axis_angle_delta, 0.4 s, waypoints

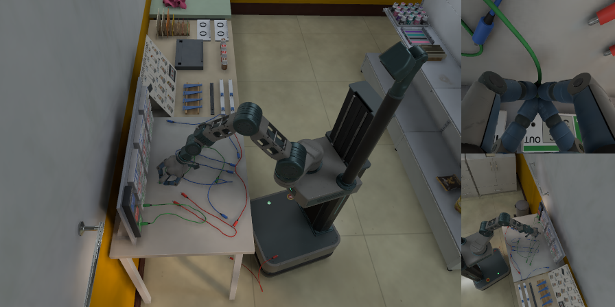R 702 -130 859, 58 -3 -82, 62 66 41, 4, tips 0 -15 154, 13 0 154, 0 8 151, -9 0 151. Base. Camera 750 764 2189, -23 -57 -79, -94 33 4

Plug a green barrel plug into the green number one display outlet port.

position: 1.7 0.0 -0.1; rotation: -0.10 -0.06 -0.99 5.6; gripper: 0.0; thumb: 0.0 1.8 -1.1; index: -2.8 0.0 -2.0; middle: 0.0 -2.2 -1.7; ring: 2.1 0.0 -1.6
base: 0.0 0.0 -0.1
